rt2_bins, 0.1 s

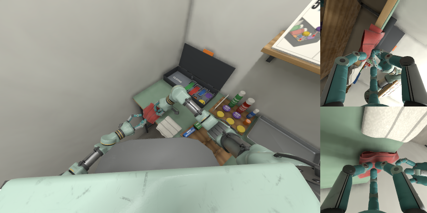R 500 -7 827, 7 50 -87, -47 78 41, 8, tips 0 -12 146, 10 6 147, -10 6 147. L 441 98 827, 65 -74 -18, 71 51 49, 40, tips 0 28 147, 24 -14 147, -24 -14 146. Base. Head -3 56. Camera 96 -3 1492, 55 -3 -83, -5 -100 0

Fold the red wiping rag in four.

0 128 128 128 128 128 128 241 128 128 128 128 128 128 128 128 128 129 129 126 124 125 128 168 128 134 128 134 125 128 122 125 128 128 128 128 128 128
